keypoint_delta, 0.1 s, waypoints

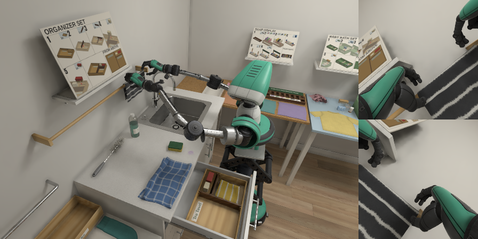R -234 604 1404, -78 56 26, -56 -82 9, 36, tips 15 21 124, 24 72 125, 6 72 125, -10 40 66, -22 40 59. L -311 605 1219, -74 56 37, 46 83 -33, 38, tips 14 -20 125, 24 -73 125, 6 -74 125, -10 -40 66, -21 -39 60. Base. Camera 1164, 1 59 81, 100 -1 0

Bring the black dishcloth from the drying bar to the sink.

R477510510495496498501503497t500500500r500500500l500500500 L478512509497496501501503498t500499500i500501500m500500500r500500500l500500500 B500500499
